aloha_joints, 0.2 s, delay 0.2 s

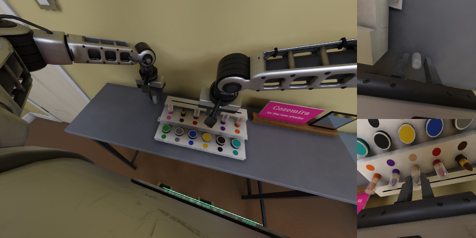R joints 100 18 -108 112 77 -73 93, 404 -13 95, 28 2 -96, -7 100 0, 19. L joints 89 50 -107 95 -92 72 -131, 463 257 27, 0 0 -100, -7 100 0, 35. Torso joints 421. Base. Head 18 55. Camera 108 22 443, 54 18 -82, 31 -95 0
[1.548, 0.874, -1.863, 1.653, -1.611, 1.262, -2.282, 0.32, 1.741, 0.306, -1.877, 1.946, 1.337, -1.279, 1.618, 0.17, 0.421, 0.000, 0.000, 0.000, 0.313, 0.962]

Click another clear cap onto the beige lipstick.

[1.548, 0.874, -1.864, 1.653, -1.612, 1.261, -2.282, 0.32, 1.731, 0.303, -1.884, 1.944, 1.324, -1.274, 1.623, 0.08, 0.421, 0.000, 0.000, 0.000, 0.310, 0.959]
